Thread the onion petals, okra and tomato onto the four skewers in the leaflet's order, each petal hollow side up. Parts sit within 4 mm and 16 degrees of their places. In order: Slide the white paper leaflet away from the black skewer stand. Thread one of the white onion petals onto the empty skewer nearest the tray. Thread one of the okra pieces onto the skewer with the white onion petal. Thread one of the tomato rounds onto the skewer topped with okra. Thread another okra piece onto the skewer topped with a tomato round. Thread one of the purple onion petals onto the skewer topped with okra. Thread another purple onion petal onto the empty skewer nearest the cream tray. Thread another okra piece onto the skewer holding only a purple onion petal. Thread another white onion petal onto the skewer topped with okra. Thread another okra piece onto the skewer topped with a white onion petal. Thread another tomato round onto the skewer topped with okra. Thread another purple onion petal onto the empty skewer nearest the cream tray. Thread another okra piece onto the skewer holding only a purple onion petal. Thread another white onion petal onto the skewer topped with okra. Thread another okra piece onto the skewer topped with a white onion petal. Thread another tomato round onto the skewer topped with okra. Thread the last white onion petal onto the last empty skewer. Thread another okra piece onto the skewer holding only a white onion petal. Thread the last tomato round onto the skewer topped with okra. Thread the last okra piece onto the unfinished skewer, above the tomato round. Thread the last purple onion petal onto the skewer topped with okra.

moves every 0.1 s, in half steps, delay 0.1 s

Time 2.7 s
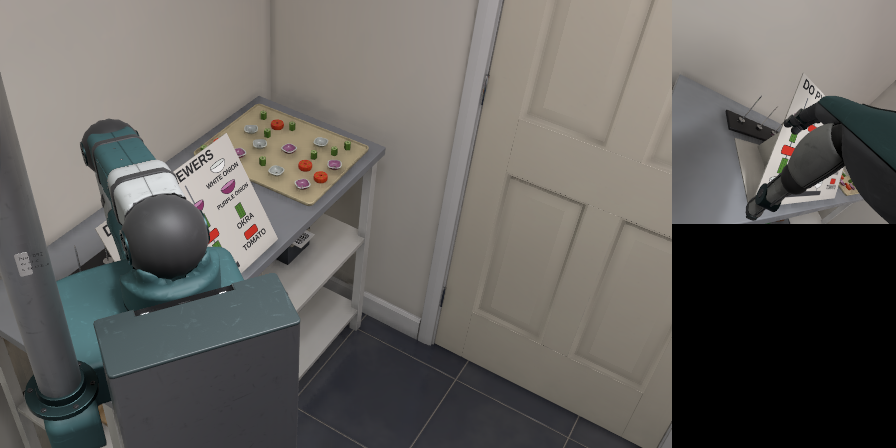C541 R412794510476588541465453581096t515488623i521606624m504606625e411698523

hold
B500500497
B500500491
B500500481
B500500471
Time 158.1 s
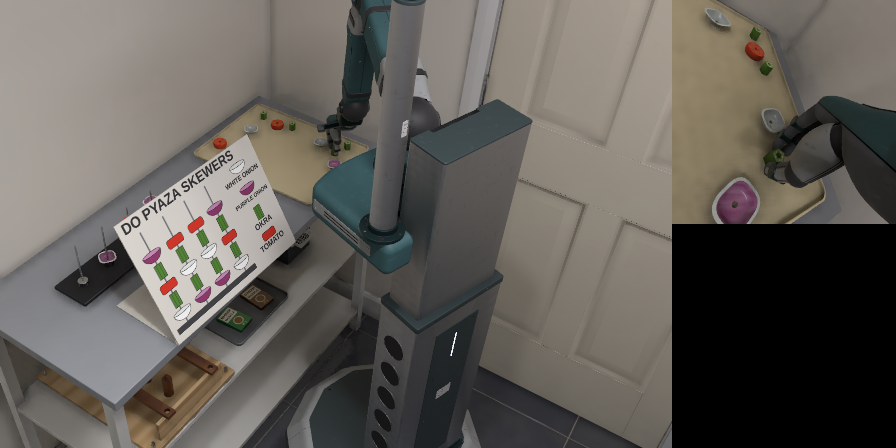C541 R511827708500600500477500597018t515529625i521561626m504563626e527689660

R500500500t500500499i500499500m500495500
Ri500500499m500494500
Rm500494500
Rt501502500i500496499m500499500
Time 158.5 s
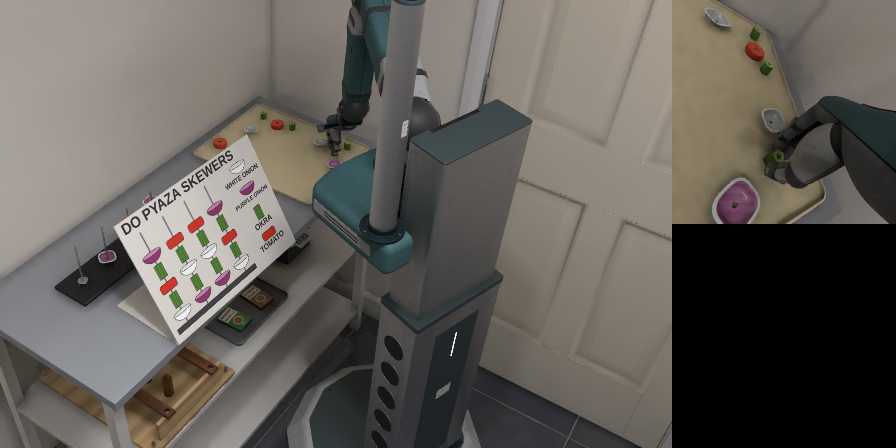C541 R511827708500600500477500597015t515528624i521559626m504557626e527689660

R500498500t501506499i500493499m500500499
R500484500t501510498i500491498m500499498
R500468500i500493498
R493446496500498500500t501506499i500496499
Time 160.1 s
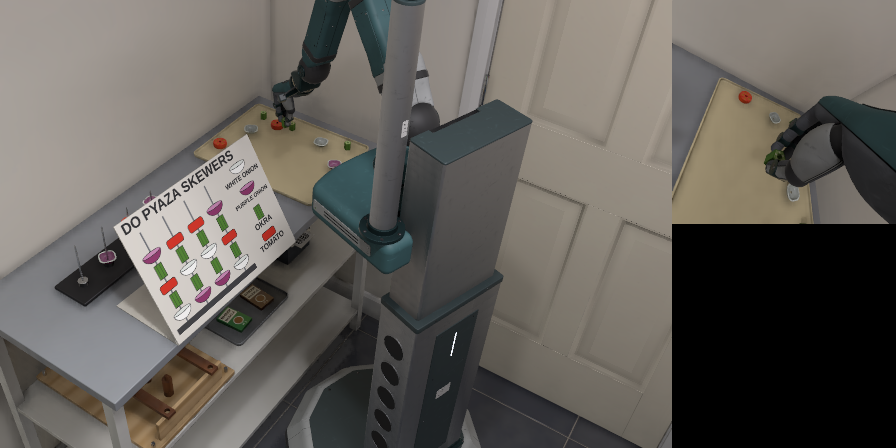C541 R475787683500600501444500583010t515531624i521556626m504555624e516657630

R413454438499476501500
R411458437499476501500
R411460434499476501500
R413466432499476501500
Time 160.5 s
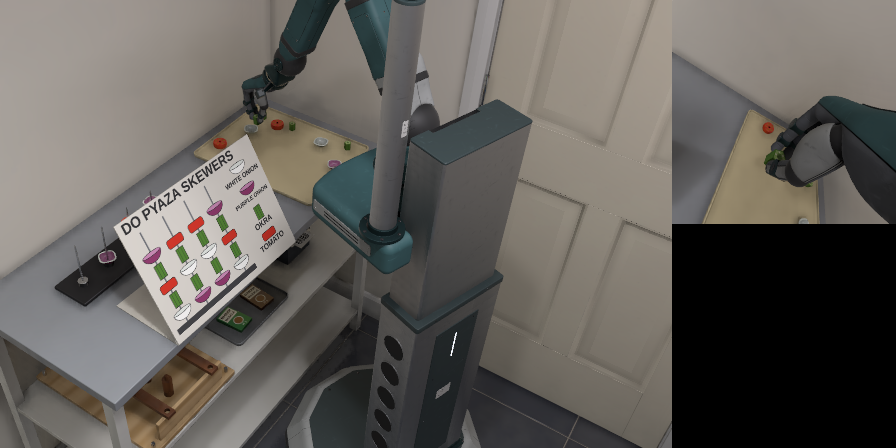C541 R457778671500600501430500572010t515531624i521556626m504555624e513651619

R413470430499476501500
R412476427499476501500
R414482425500476500500
R415488424500476500500
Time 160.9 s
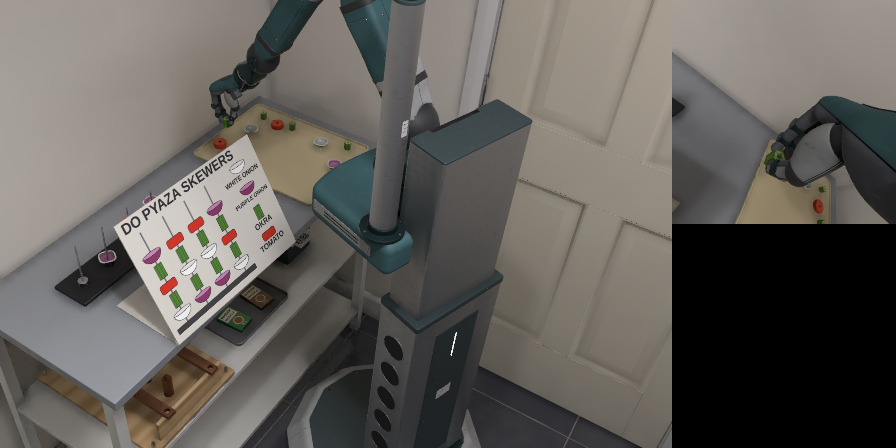C541 R440772657500600501419500559010t515531624i521556626m504555624e509650611

R415492421499478501500
R416496417499478501500
R419502417499478501500
R421508415500478500500
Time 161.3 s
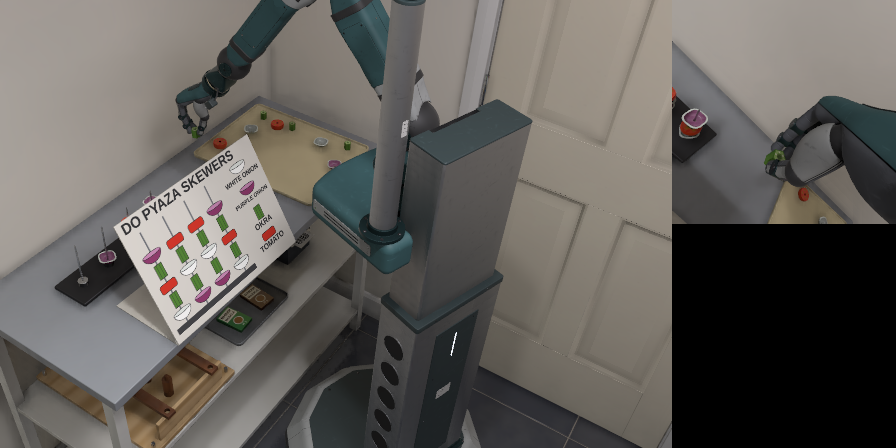C541 R422770641500600500410500544010t515531624i521556626m504555624e503651606

R422512414500478500500i500492497m500499500
R423516412499480501500
R426520412499480501500
R428524413499480501500
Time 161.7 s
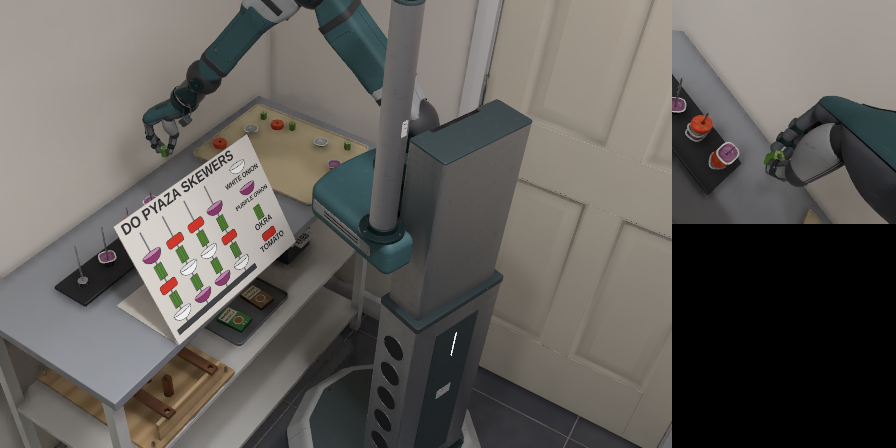C541 R407773624500600500405500530009t515531624i521556626m504555625e494656601

R429528412499482501500
R432532412499482501500
R433536413500482503500
R436538413500482503500
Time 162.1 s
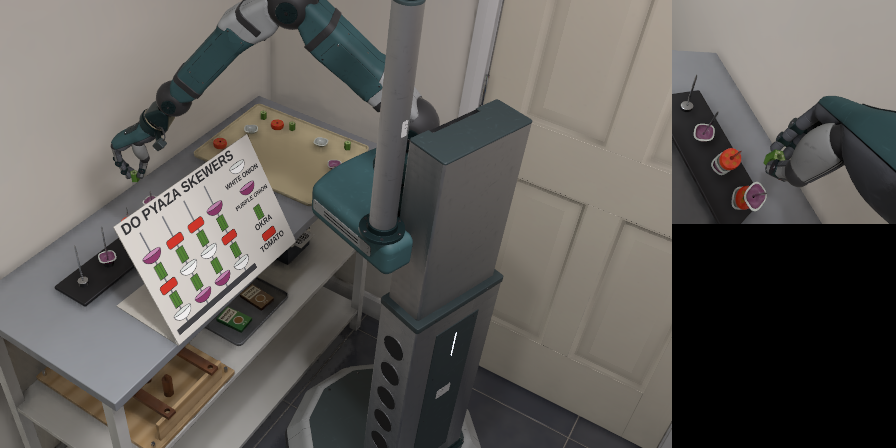C541 R392779606501600500401501517009t515531624i521556626m504555625e484664595

R439540416499484501500
R446542426500486500500
R457540438499490501500
R473534459499494501500
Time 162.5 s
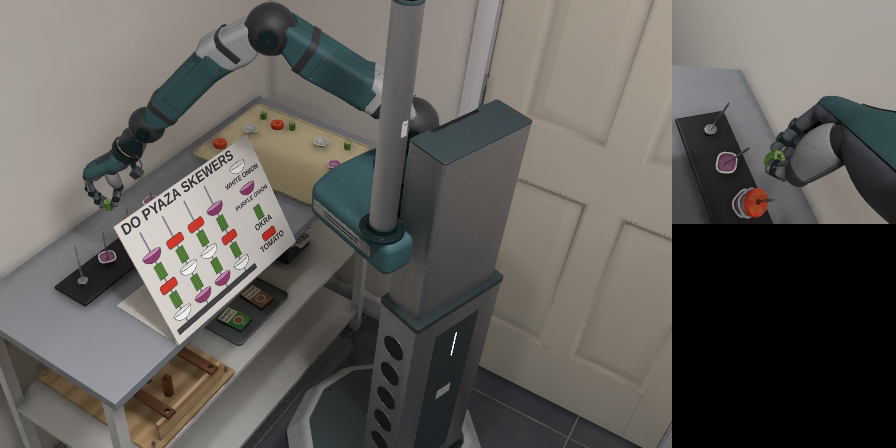C541 R380788590501600501400501506009t515531624i521556626m504555625e475674589

R485526478
Rt502508498i499494498
Rt502507498i499495498m500500501
R501500499
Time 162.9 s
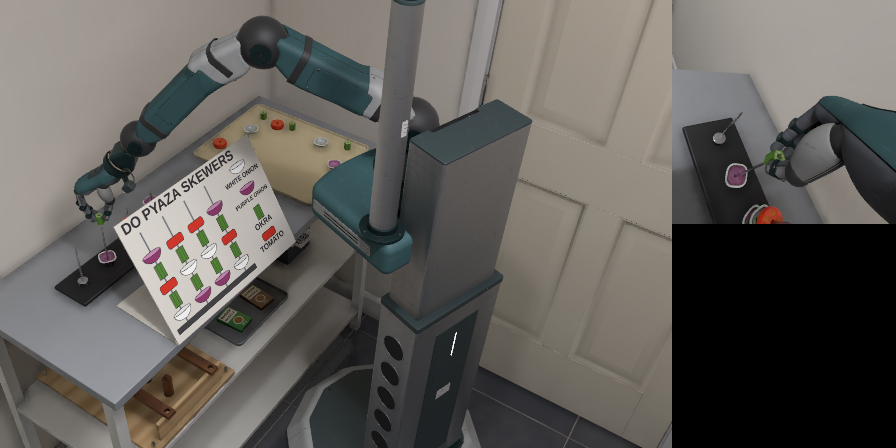C541 R377792586500600500400500504010t515531624i521556626m504555625e471680586

hold
R500502500501498501500t502506499m500499499
R500506500
R500510500
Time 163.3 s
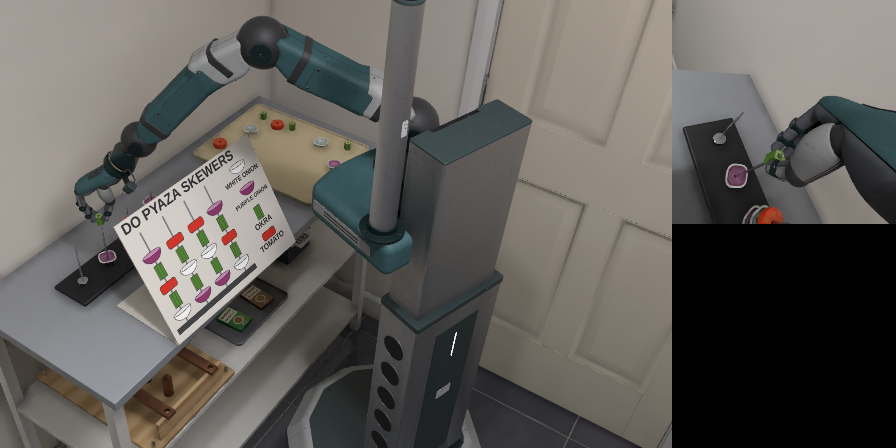C541 R377793586500600500400500503010t515531624i521557626m504556626e471680586

R500514500
R500518500
R500522500500500497500
R500528500500500494500
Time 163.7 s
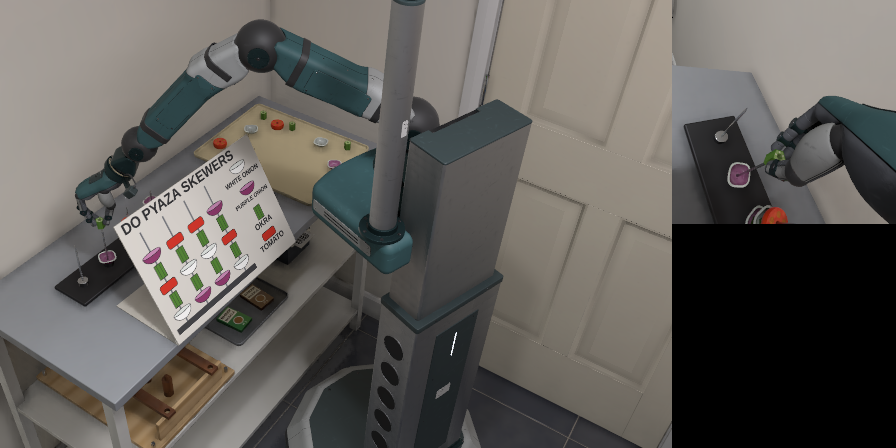C541 R377796586500600500400500503010t515531624i521557626m504556625e470682586

R497534500498500487500
R494538500498500482500
R494542500499500480500
R496546502499500486500t501508498
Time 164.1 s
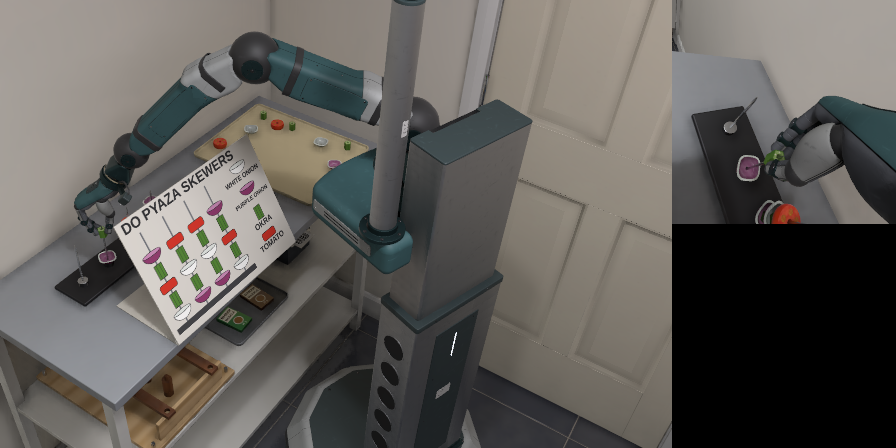C541 R377803586510599500401510503010t515530625i521556626m504555625e467689586

R497546500500500492500
R500544500t501507498i500496499
R500542500t501505499i500497499
R499540501t501506499
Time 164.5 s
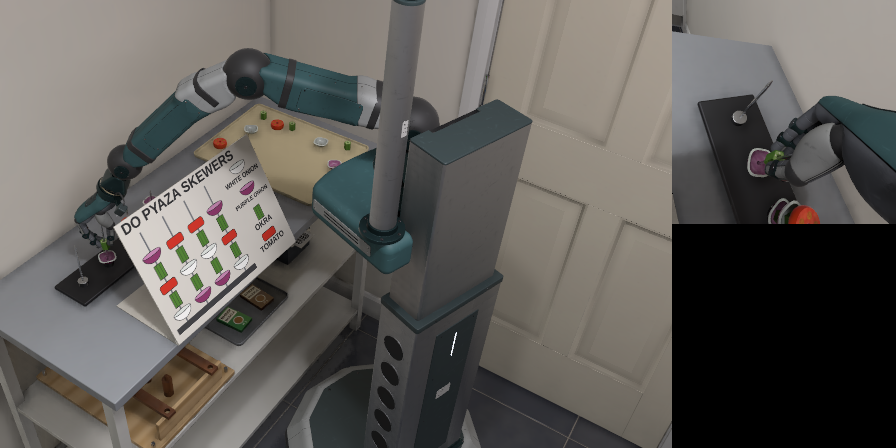C541 R376813586516599500401516503010t515530625i521556626m504555625e464698586

R499534501t501507498i500496499
R501528501t501506498i500497499
R500520500
R500514500
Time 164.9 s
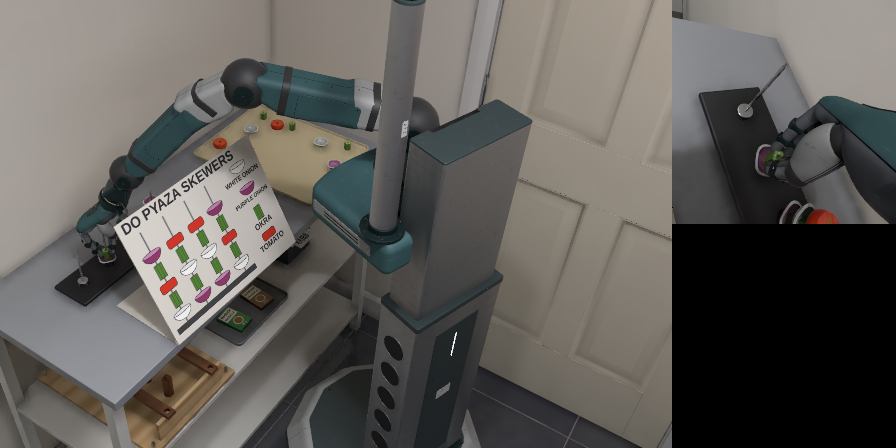C541 R376819586516599500401516503011t515530624i521556626m504555625e462703586

hold
R500502500
hold
hold
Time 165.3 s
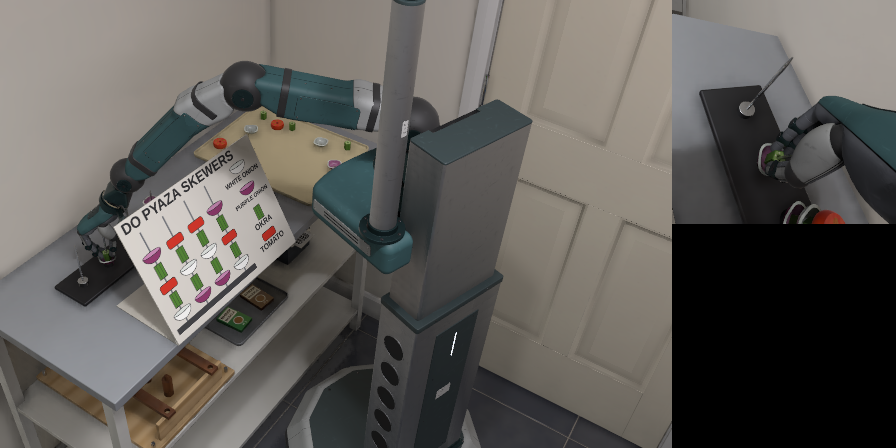C541 R376821586516599500401516503011t515530624i521555625m504555625e462705586

hold
hold
hold
Rt501504499i500498499
R499498501t500502500i500499500
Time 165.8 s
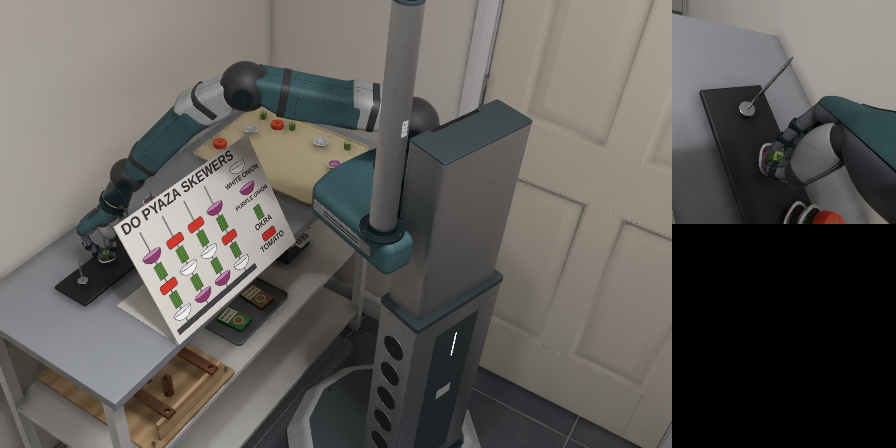C541 R376821586516599500401516503011t515530624i521555625m504555625e462705586

R499496501t500499500i500501500m500501500
R500494500t500497500i500503500m500504500
R501482501t500495500i500505500m500506500
R501462501t501484499i500520499m500517500
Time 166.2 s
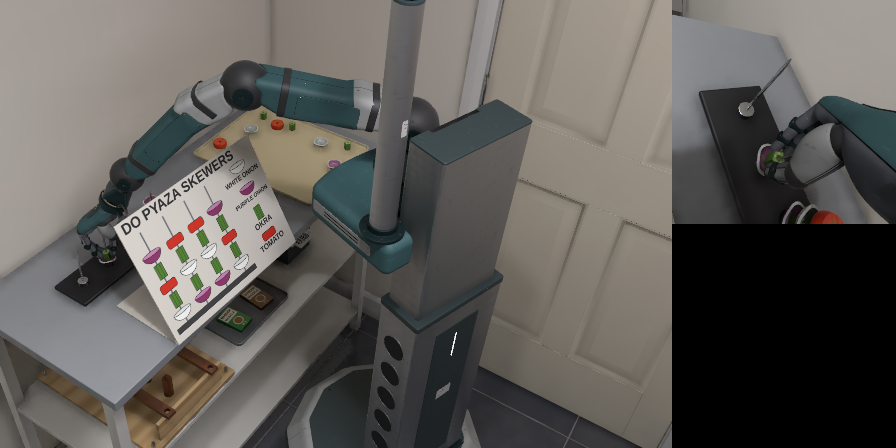C541 R376820586516599500401516503015t515527625i522557625m504557625e462704586

R500434500t501478500i500527500m500522501
R500408500500500506500t500485500
R504394501499500518500t500493500m500515500
R509394503501500528500
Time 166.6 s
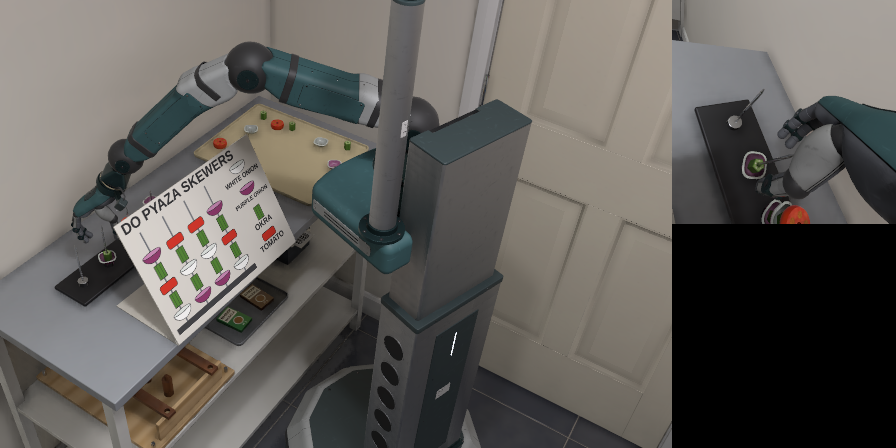C541 R376804586512599500401512503058t515508625i522583625m504579626e465694586

R513406515502502521500
R517422529500506508500
R524446550500510500500
R534466567500512497500
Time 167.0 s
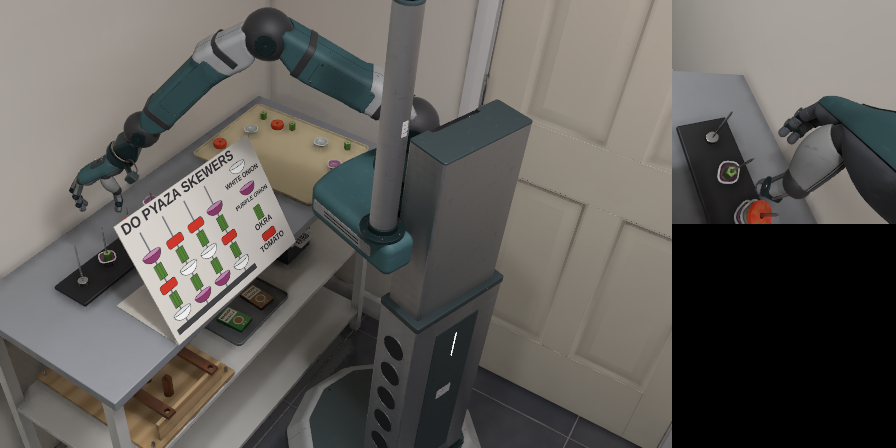C541 R379786590499600500400499506062t515508624i522585625m504586625e473677587

R544482585501514499500
R549494597500518500500
R552504603500520500500
R552506606500520500500
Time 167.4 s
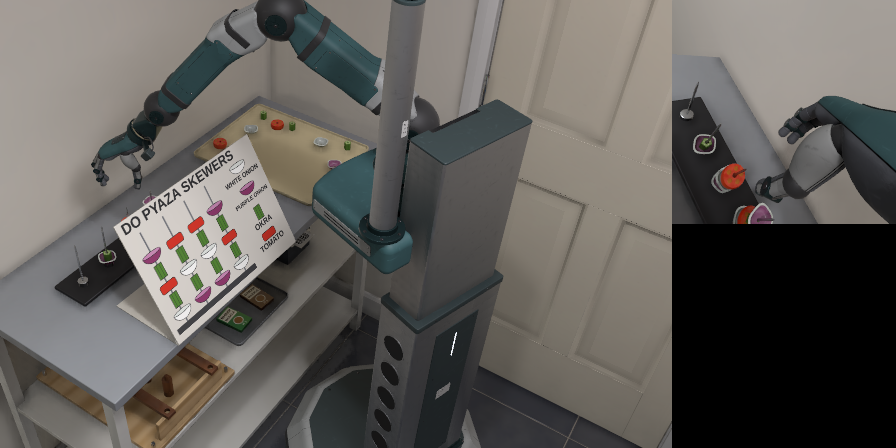C541 R388783608499600500402499518062t515508624i522585625m504586625e479669594

R552508606501520499500
R553510607501520499500
R555514606501522499500
R555516606500522500500
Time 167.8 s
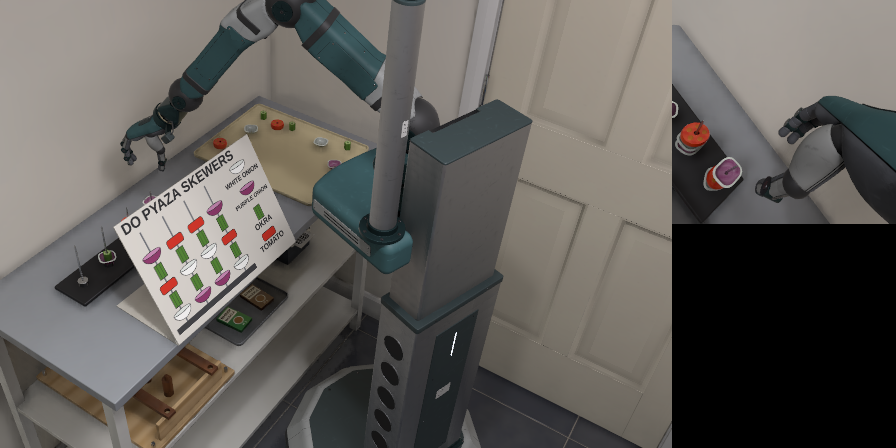C541 R399785629500600500405500532062t515508624i522585625m504586625e483667603

R553516604500522500500
R553520604501520499500
R552522606501520499500
R552524606500522500500
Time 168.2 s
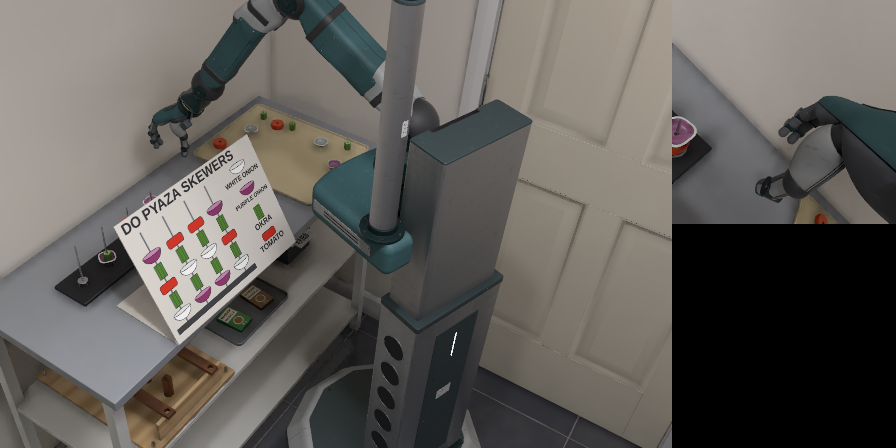C541 R410789650500600500411500546062t515508624i522585625m504586625e486668613

R553526604500522500500
R555528603500520500500
R555530603501520499500
R555532603500520500500
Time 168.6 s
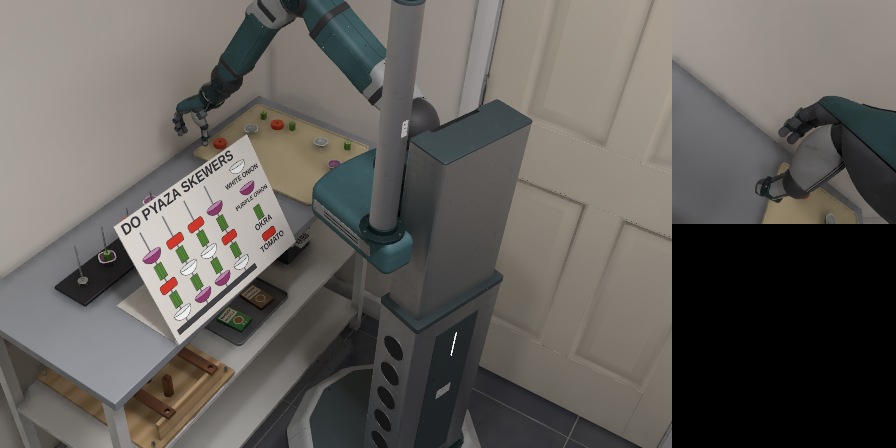C541 R420794671500600500419500559062t515508624i522585625m504586625e489672623

R553534601501520501500
R552534600501520501500
R553536601500518500500
R553536601501518499500
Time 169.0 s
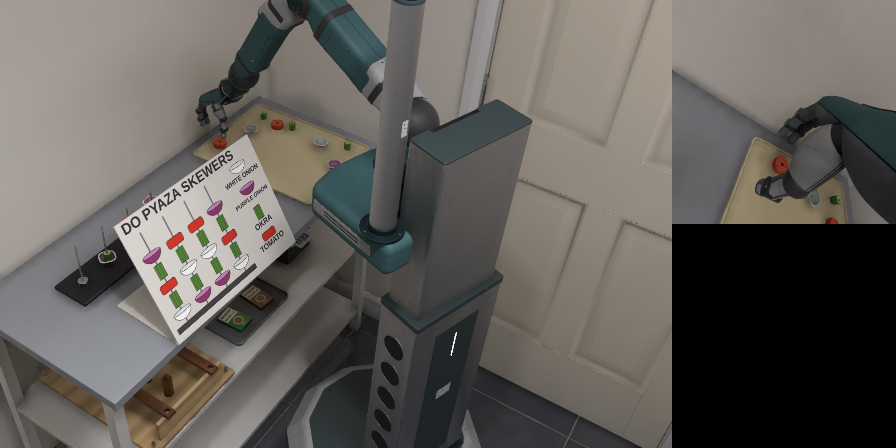C541 R431802691500600500429500570062t515508624i522585625m504586625e492679634

R552536600501518501500
R553538599501518501500
R553542596500516500500
R552544594500516500500
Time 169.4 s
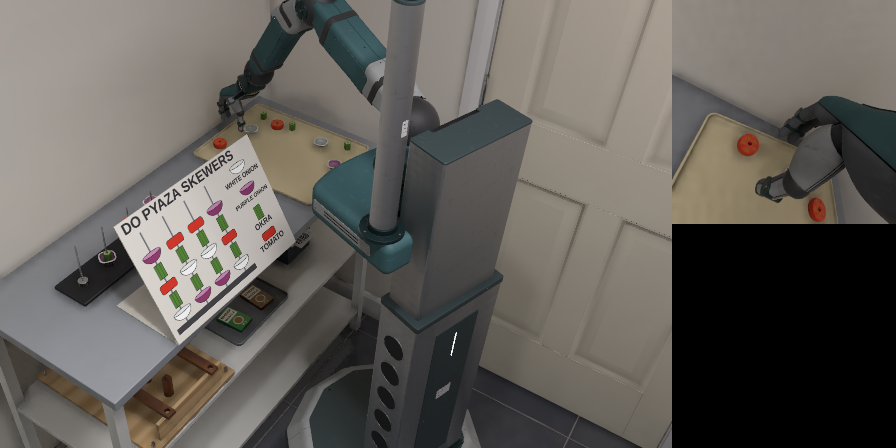C541 R441810712500600500439500579062t515508624i522585625m504586625e496688645

R545546583501514501500
R536544569503510500500
R527536547503506500500
R515524528501504501500
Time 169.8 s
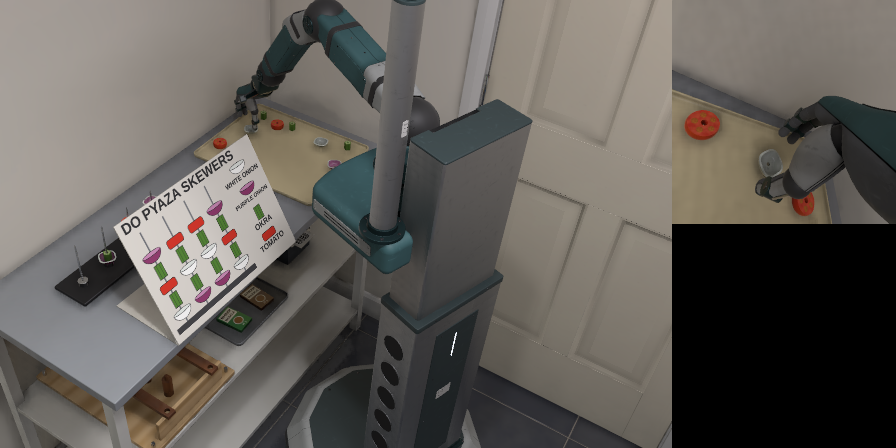C541 R449819728500600500446500584062t515508624i522585625m504586625e501702653

R508512512
hold
R503500500500500500500
hold
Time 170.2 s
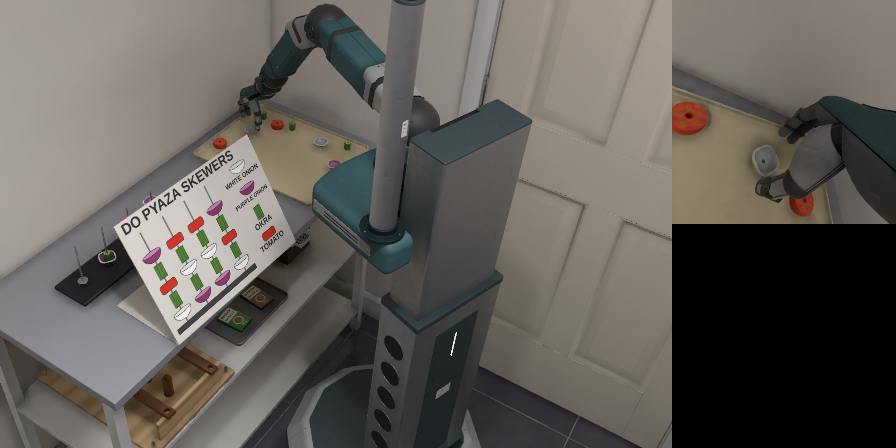C541 R451821730500600500447500585062t515508624i522585625m504586625e502706655

R500502500t500506500i499495500m500495500
R499508501
R497514503t500506500i500495500m500495500
R496520504t500504500i500495500m500495500
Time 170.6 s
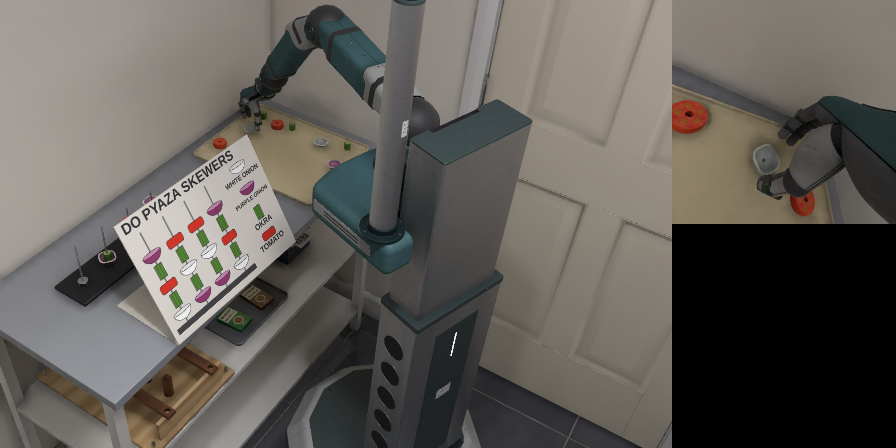C541 R451822730500600500447500585054t515513624i521581625m504582625e502707655

R496524504t500504500i500495500m500495500
R497526500t500504500i500495500m500495500
R499520501t500504500i500495500m500495500
R500514500t500504500i500495500m500495500
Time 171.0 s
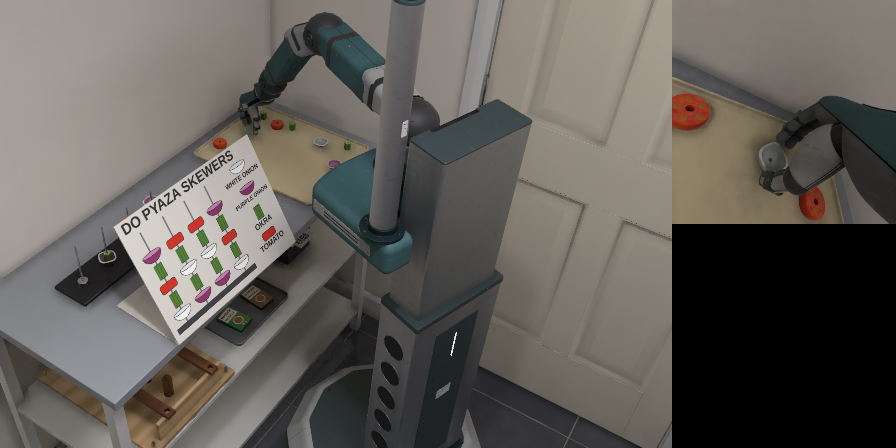C541 R450827731500600500447500585044t515517624i521575625m504576625e501711656

R500508500t500504500i500495500m500495500
Rt500504500i500495500m500495500
Rt500499500i500500499m500495500
Ri500501500m500495500
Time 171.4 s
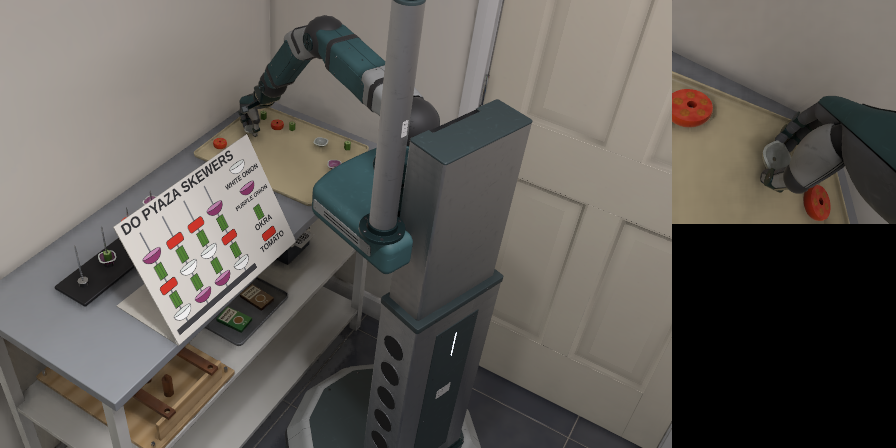C541 R450829731500600500447500585036t515520625i521571626m504570625e501713656

Rt500503500i500498500m500500499
Rt500509499i500495500m500500499
Rt500510498i500494499
R500498500t500507499m500498500
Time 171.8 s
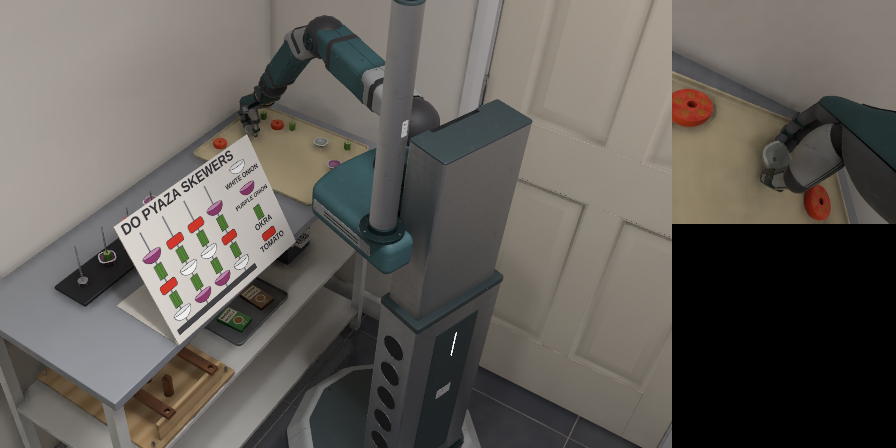C541 R450829731500600500447500585034t515520625i521570626m504569625e501713656

R500484500
R500466500
R496446493500498500500
R492436482
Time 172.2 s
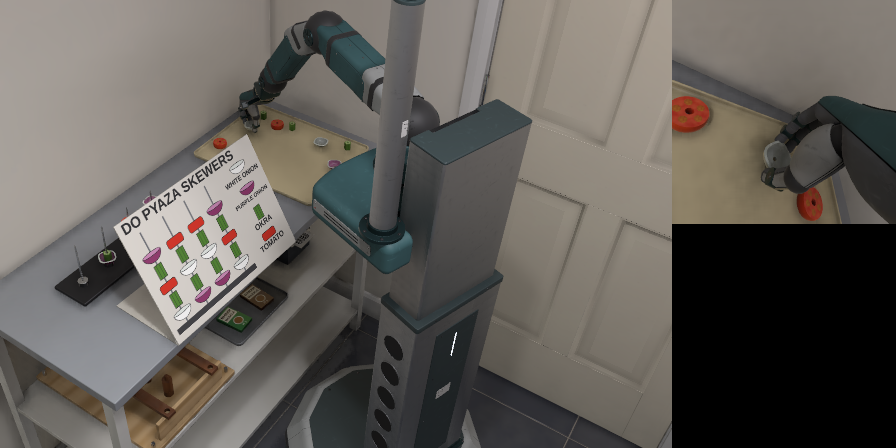C541 R450824731500600500447500585034t515521624i521569625m504569625e501710656

R480434463500494500500t501507499
R471442443500490500500t501508499i500495499
R460450422499486499500m500497499
R454460411499486499500t501509498i499494499
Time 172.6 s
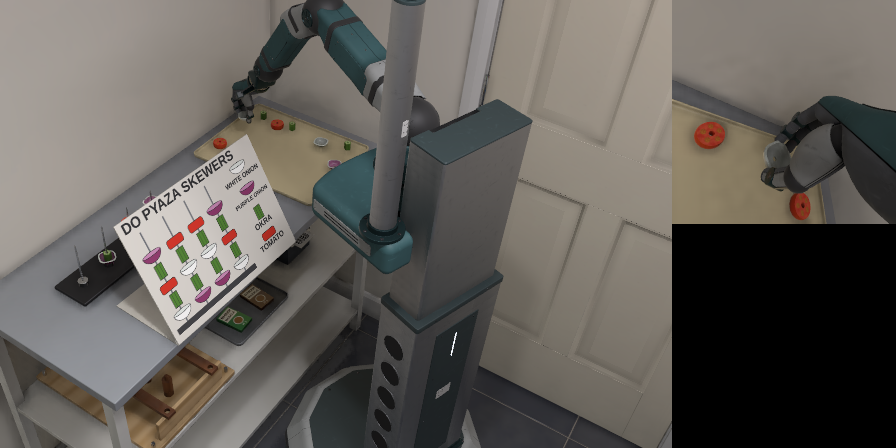C541 R445811722500600501443499582033t515521624i521569625m504569625e500696651

R450468401499484499500t501510498i499493499m500496499
R447474399500482500500
R447476399500482500500
R447478399499482499500
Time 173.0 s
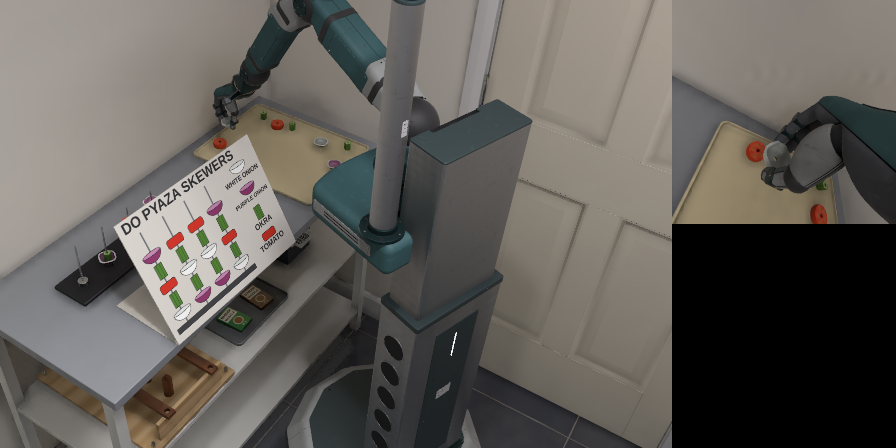C541 R435805702500600501433499574032t516522624i521569626m504569625e495685642

R445478397499480499500
R447478396499480499500
R447478396500480500500
R447480396499480501500
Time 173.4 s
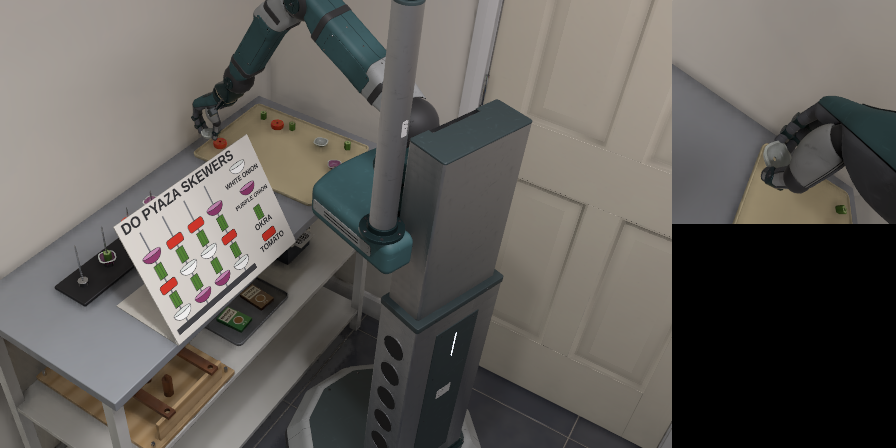C541 R425800681500600501423500564032t516522624i521569626m504568625e491678632

R447480396499480501500
R447482396499480499500
R447484396499478499500t499509498
R447486393500478500500
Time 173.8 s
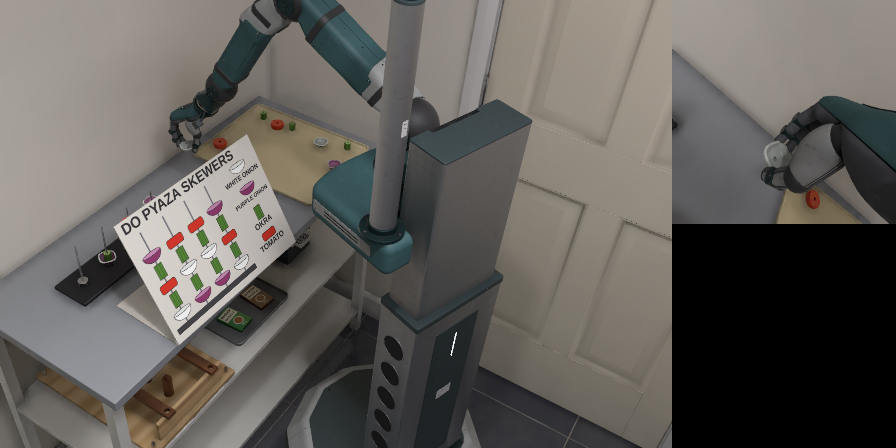C541 R414796660500600500414500552032t516522624i521569626m504568625e486673622

R447486393500478500500
R448486394500480500500
R448488394499480501500
R447490393499480501500
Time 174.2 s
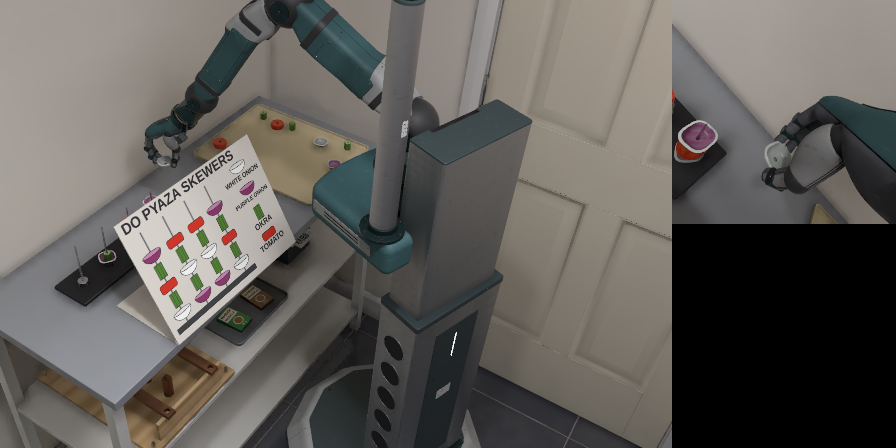C541 R403793638500600501407500538032t515521624i521569626m504568625e482671611

R447492393500478500500
R448492394500478500500
R448494394500480500500
R448494394499480499500
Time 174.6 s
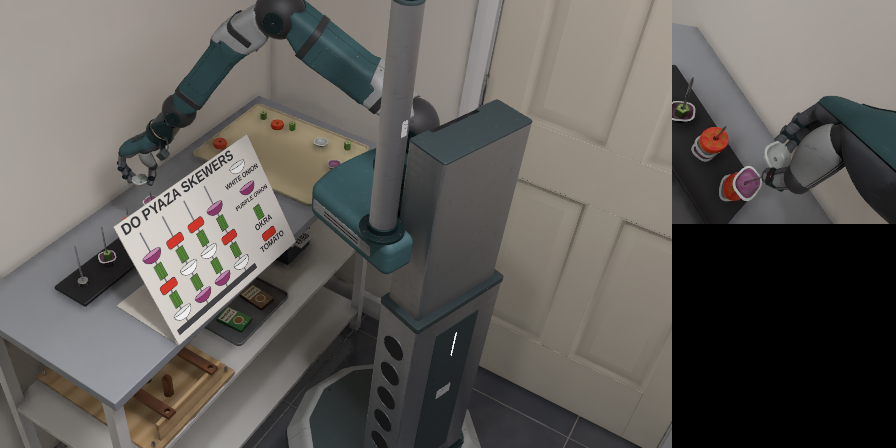C541 R392791617500600501403500523032t515521624i521569626m504568625e478672601

R449496393500482500500
R450500396499482501500
R454504405499484501500
R463508419500486500500
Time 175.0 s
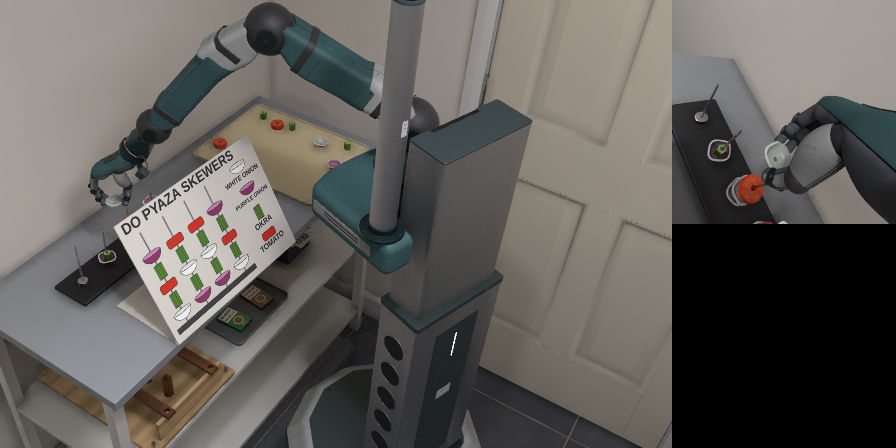C541 R382791596500600500400500509032t515521624i521569626m504568625e474676592

R475512444500490500500
R486514468
R494510486499498501500
hold
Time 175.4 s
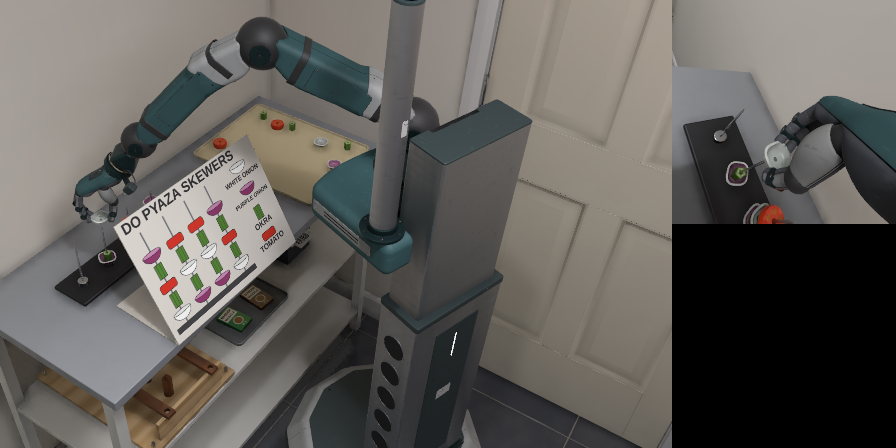C541 R377794586501600500400501503032t515521624i521569626m504568625e471681586

R501500499
hold
R500500500
R501504499t501509499i500493498
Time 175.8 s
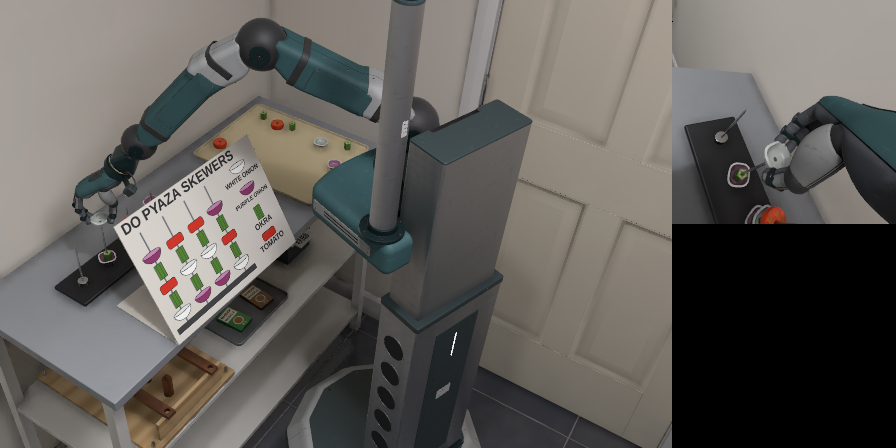C541 R377794586500600500400500503032t515521624i521569626m504568625e470681586

R501508499
R501512499
R500516500
R500524500500500494500t501507499i499496499m501498499
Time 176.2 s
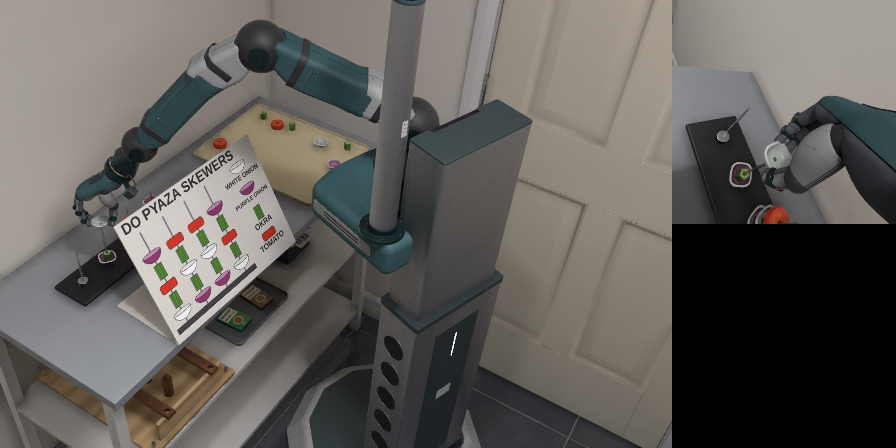C541 R377796585500600500400500503032t515521624i521568625m504568625e470682586

R497530500500500489500
R494534500499500483500
R494536500499500480500
R496538502501500484500
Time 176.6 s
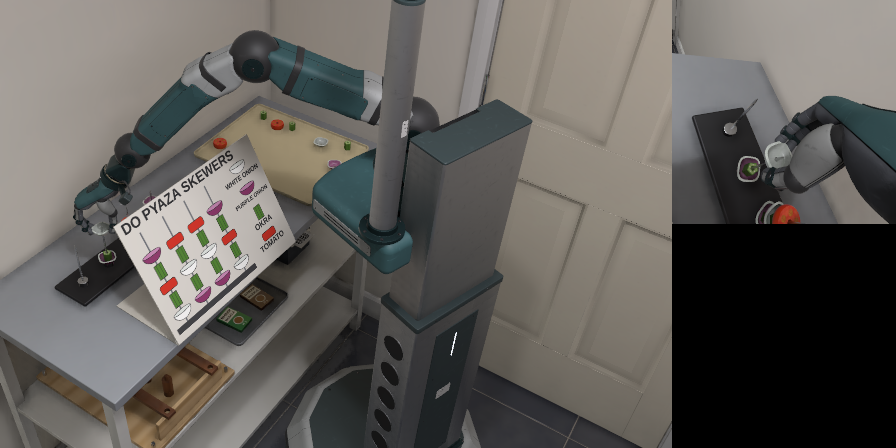C541 R377802585509600500400509503032t515521624i521568625m504568625e467688586

R497540500500500492500
R499540501
R500538500
R500534500
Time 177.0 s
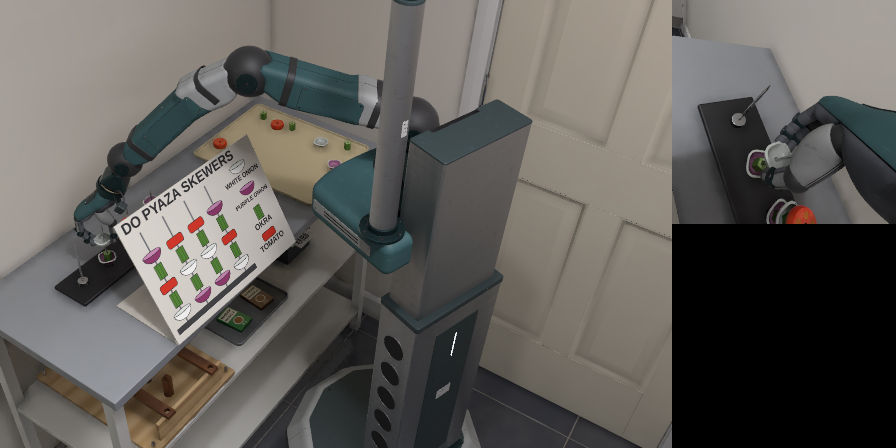C541 R376811585515599500401515503032t515521624i521568625m505568625e464696586

R500528500
R500520500
R500512500
R500506500
